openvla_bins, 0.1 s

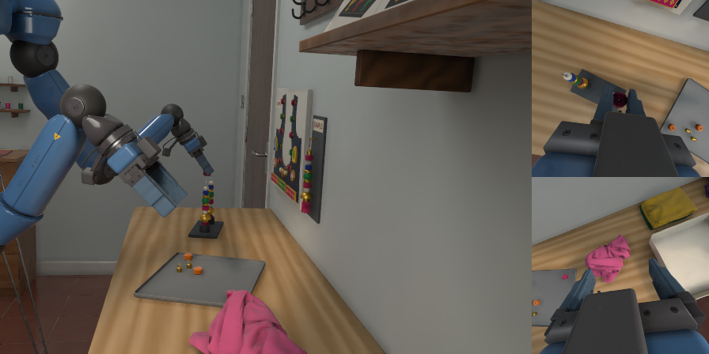R -166 42 908, 67 74 10, -3 16 -99, 94. L -200 -25 1774, 51 82 28, 25 17 -95, 26. Camera 515, 5 -99 -16

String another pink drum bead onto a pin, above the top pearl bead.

128 128 128 128 128 128 255 128 128 130 127 127 128 1
